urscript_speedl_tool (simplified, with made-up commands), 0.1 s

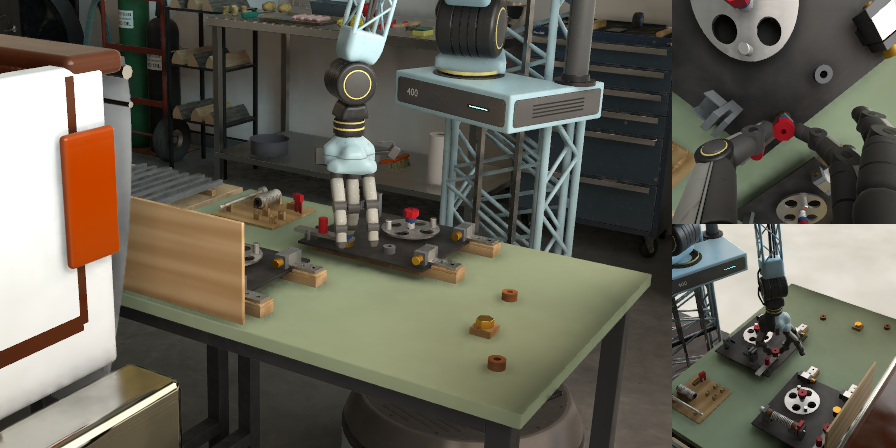R 35 601 1818, 0 100 0, 20 0 -98, 24, tips 0 -25 176, 30 97 175, 0 22 178, -30 96 176. Base. Camera 674, 1 32 95, 100 -2 0

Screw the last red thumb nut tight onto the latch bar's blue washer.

speedl(in_tool([-0.002, -0.006, 0.001, 0.03, 0.00, 1.89]), a=5)
rq_move(240)
set_thumb([0.000, 0.000, 0.000])
set_index([0.000, 0.000, 0.000])
set_middle([0.000, 0.000, 0.000])
set_ring([0.000, 0.000, 0.000])
set_base([0.000, 0.000, 0.00])
